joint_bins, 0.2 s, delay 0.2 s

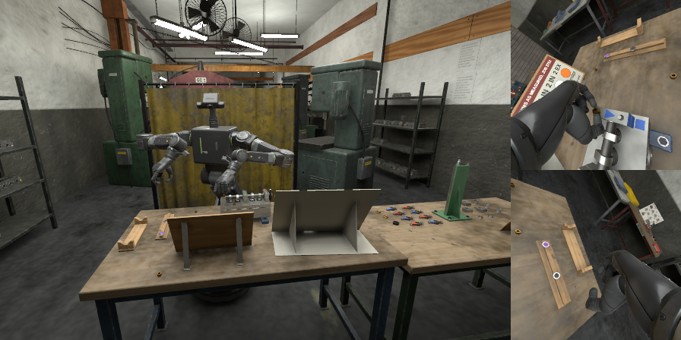R joints 96 14 -89 90 57 -103 94, 532 -45 203, -5 -10 -99, 90 -43 0, 18, tips 17 24 107, 17 70 108, 6 43 74, -10 40 66, -22 39 60. L joints 55 66 -51 118 65 -65 22, 461 258 141, 0 -1 -100, -91 43 -1, 7, tips 17 -31 107, 19 -62 108, 6 -45 70, -10 -41 62, -22 -40 56. Torso joints 289. Base. Camera 1533 757 590, -92 -28 -26, -29 96 -1

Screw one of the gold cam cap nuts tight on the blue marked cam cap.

128 128 128 128 128 128 128 47 128 128 128 128 128 128 128 128 128 128 128 128 128 128 128 128 128 128 128 128 128 128 0 127 125 127 129 130 127 128 128 128 128 128 128 128 128 128 128 128 128 128
